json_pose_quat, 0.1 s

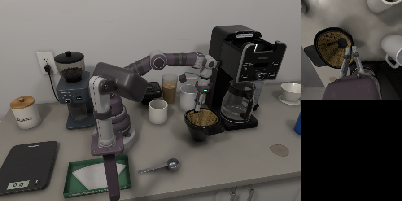R 340 1 127, -12 -2 -99, -16 99 0, 3. Camera 32 -668 601, 15 84 -53, 98 -17 0
{"arm": {"position": [0.340, 0.001, 0.127], "rotation": [0.061, 0.080, -0.995, 0.005], "gripper": 0.003}}

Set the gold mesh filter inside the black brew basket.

{"arm": {"gripper": 0.018}}
